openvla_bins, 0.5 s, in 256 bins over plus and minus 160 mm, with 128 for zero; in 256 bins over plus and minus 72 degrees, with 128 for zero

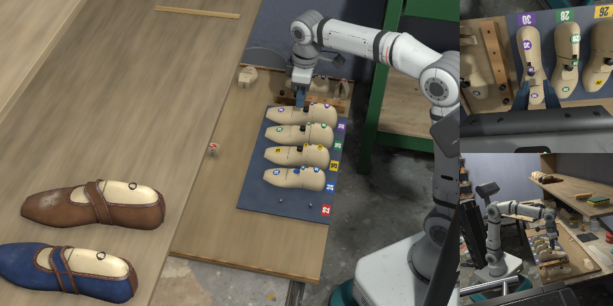R 188 -142 1856, 0 72 69, -23 67 -70, 24. Base. Camera 1293, 0 -72 -70

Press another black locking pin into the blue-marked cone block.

123 99 183 128 128 128 55 128 128 128
